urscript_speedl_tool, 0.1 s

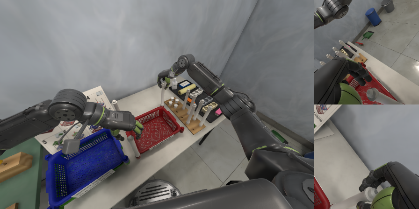R 41 420 547, -2 100 5, -82 -4 57, 16, tips 15 31 125, 24 62 125, 6 61 126, -10 43 56, -22 42 51. L -107 385 185, 4 100 0, -98 4 -21, 43, tips 15 -17 124, 24 -75 125, 6 -76 125, -10 -40 66, -21 -39 60. Base. Head -10 47. Camera 693, 0 73 68, 100 0 0

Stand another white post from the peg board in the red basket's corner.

speedl(in_tool([0.001, 0.001, 0.019, -0.13, 0.04, 0.01]), a=5) # right
rq_move(183) # right
set_thumb([0.000, -0.048, 0.001]) # right
set_index([0.000, 0.053, 0.000]) # right
set_middle([-0.003, 0.058, 0.001]) # right
set_ring([0.000, 0.000, 0.000]) # right
set_little([0.003, -0.010, 0.011]) # right
speedl(in_tool([-0.003, 0.004, 0.088, 0.24, -0.02, 0.00]), a=5) # left
rq_move(160) # left
set_thumb([0.000, -0.038, 0.000]) # left
set_index([-0.005, 0.042, -0.005]) # left
set_middle([0.005, 0.048, -0.005]) # left
set_ring([0.000, 0.000, 0.000]) # left
set_little([0.000, 0.000, 0.000]) # left
set_base([0.000, 0.000, 0.00])
set_head([0.00, 0.00])
